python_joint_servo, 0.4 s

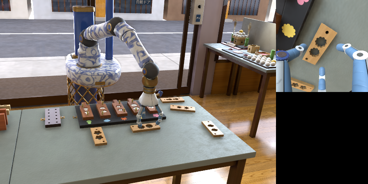R joints -18 64 0 59 1 57 16, 637 189 53, -1 0 -100, 100 3 -1, 84, tips 0 -50 147, 43 25 147, -43 25 147. Torso joints 576. Base. Camera 1715 -233 664, -88 30 -37, 30 95 5
arm.servo_j([-0.318, 1.117, -0.008, 1.036, 0.012, 0.996, 0.281])
arm.gripper.move(0.084)
arm.move_thumb(0.000, -0.050, 0.147)
arm.move_index(0.043, 0.025, 0.147)
arm.move_middle(-0.043, 0.025, 0.147)
torso.move(0.576)
base.move(0.000, 0.000, 0.000)

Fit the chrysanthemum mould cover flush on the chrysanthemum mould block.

arm.servo_j([-0.321, 1.171, -0.007, 1.030, 0.012, 0.948, 0.283])
arm.gripper.move(0.085)
